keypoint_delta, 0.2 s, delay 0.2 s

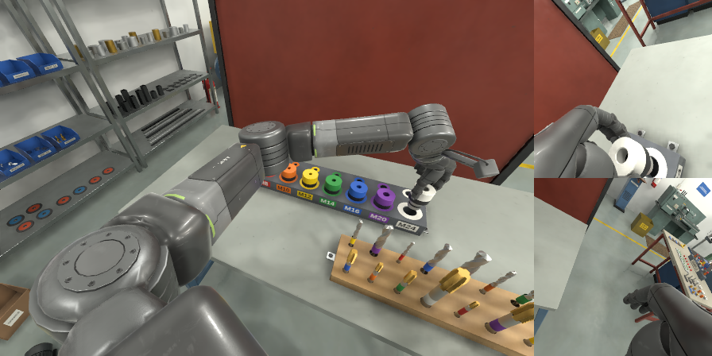R 578 182 -226, 0 100 0, 72 0 70, 96, tips 15 -12 123, 21 106 124, 4 106 125, -13 107 122, -28 104 102. L 382 412 386, -1 100 -1, -89 -1 -46, 40, tips 16 -18 125, 24 -73 126, 6 -73 126, -10 -42 56, -22 -42 51. Base. Head 46 41. Camera 536, -2 68 74, 100 3 0

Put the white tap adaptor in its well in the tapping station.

R500500500 L499510500514500507488499494t502472493i498515497m500513495r500500500l500500500 B500500500 E500500
